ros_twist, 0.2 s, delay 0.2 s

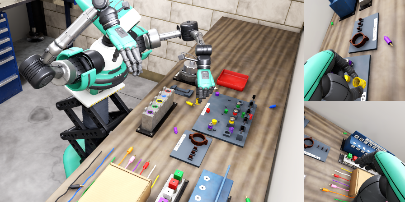R 430 -253 1239, 0 0 -100, 100 0 0, 96, tips 15 -12 123, 21 106 124, 4 106 125, -13 107 122, -28 104 102. L 559 101 978, 0 0 -100, -70 72 0, 6, tips 15 -32 124, 15 -62 125, 7 -43 65, -10 -41 57, -21 -40 52. Base. Camera 1051 -952 1744, -48 67 -57, 78 62 7

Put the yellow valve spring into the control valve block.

right_twist: {linear: {x: 0.000, y: 0.000, z: 0.000}, angular: {x: 0.00, y: 0.00, z: 0.00}}
right_gripper: {position: 0.096}
right_thumb: {thumb_x: 0.000, thumb_y: 0.000, thumb_z: 0.000}
right_index: {index_x: 0.000, index_y: 0.000, index_z: 0.000}
right_middle: {middle_x: 0.000, middle_y: 0.000, middle_z: 0.000}
right_ring: {ring_x: 0.000, ring_y: 0.000, ring_z: 0.000}
right_little: {little_x: 0.000, little_y: 0.000, little_z: 0.000}
left_twist: {linear: {x: -0.145, y: -0.155, z: 0.082}, angular: {x: 0.00, y: 0.02, z: -0.48}}
left_gripper: {position: 0.000}
left_thumb: {thumb_x: 0.000, thumb_y: 0.000, thumb_z: 0.000}
left_index: {index_x: 0.000, index_y: 0.000, index_z: 0.000}
left_middle: {middle_x: 0.000, middle_y: 0.000, middle_z: 0.000}
left_ring: {ring_x: -0.005, ring_y: -0.004, ring_z: -0.003}
left_little: {little_x: -0.003, little_y: -0.006, little_z: -0.007}
cmd_vel: {linear: {x: 0.000, y: 0.000}, angular: {z: 0.00}}
